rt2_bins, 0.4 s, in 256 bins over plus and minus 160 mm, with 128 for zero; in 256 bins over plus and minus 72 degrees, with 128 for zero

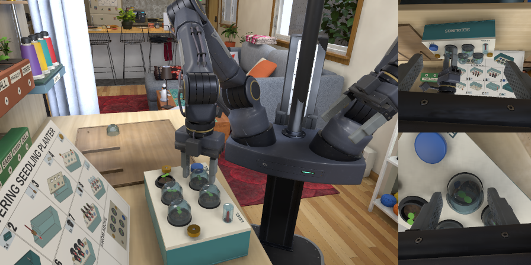R 470 -215 972, 0 0 -100, 9 100 0, 60. L 386 87 1123, 28 -62 -73, 91 40 0, 110. Base. Camera 1045 -21 1364, -86 -29 -41, -33 94 2

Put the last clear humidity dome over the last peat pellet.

0 121 117 156 128 128 127 106 128 128 128 128 128 128 0 128 128 128
